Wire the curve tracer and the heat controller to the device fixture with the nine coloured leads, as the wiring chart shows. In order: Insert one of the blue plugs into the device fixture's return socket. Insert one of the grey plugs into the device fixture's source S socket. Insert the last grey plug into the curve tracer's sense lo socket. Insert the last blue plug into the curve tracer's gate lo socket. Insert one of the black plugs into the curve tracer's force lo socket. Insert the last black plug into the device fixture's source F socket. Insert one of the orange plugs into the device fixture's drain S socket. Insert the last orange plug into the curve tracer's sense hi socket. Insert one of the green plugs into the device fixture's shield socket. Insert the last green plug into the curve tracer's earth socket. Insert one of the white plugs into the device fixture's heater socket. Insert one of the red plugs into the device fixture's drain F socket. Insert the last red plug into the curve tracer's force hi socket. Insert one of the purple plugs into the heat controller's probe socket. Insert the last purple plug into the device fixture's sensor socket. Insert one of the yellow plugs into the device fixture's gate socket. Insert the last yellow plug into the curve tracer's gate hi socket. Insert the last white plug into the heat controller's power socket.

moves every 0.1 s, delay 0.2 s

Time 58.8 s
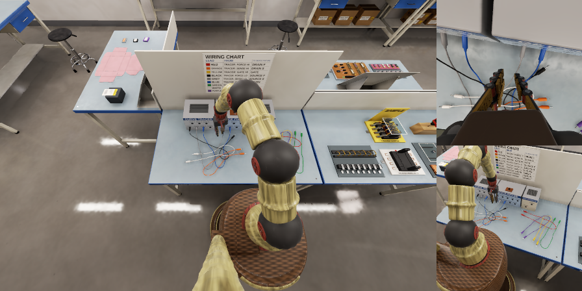C564 R509747399499600500598501521026e525593338 E500563

R547502498500497499500
R536505498
R524507498
R512505498
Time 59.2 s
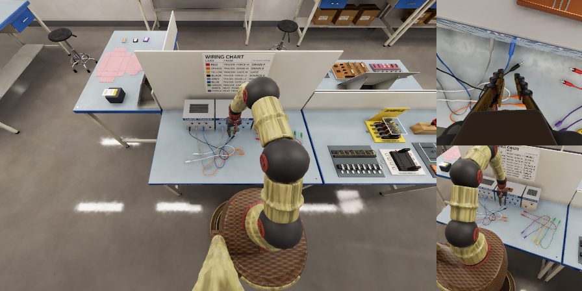C564 R528749398499600500597501525026e536593339 E500563

R505501499
hold
R501498499
hold
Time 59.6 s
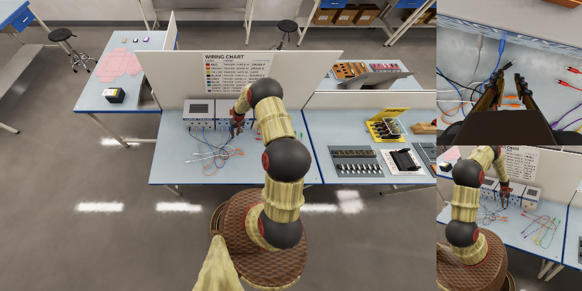C564 R531750398500600500597500525026e537594339 E500563

hold
R500498499500508500500
R499498500500517500500
R498498500500527500500
R498498499500535500500
